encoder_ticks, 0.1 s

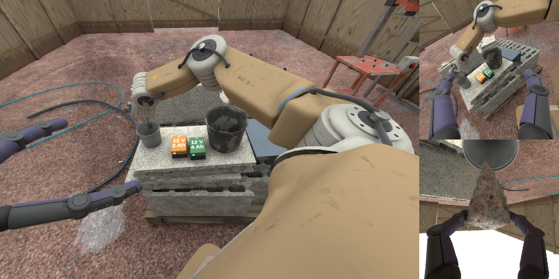R joints 100 21 -125 66 -39 -37 65, 699 -335 853, 80 -31 -51, 36 93 0, 68, tips 0 -45 146, 0 39 146. L joints 90 20 -48 135 -67 -14 -161, 294 -69 1090, 19 -91 -38, -96 -9 -26, 126, tips 0 75 146, 0 -74 147. Torso joints 388. Camera 86 -64 1258, 44 -55 -71, -78 -63 0
3190,2283,626,2801,1600,1630,2788,68,0,-45,146,0,39,146,3076,2271,1507,3589,1287,1893,217,126,0,75,146,0,-74,147,388

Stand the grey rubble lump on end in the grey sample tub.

3167,2274,623,2783,1611,1621,2787,53,0,-16,140,0,-2,133,3076,2271,1507,3589,1288,1893,217,126,0,75,146,0,-74,147,388
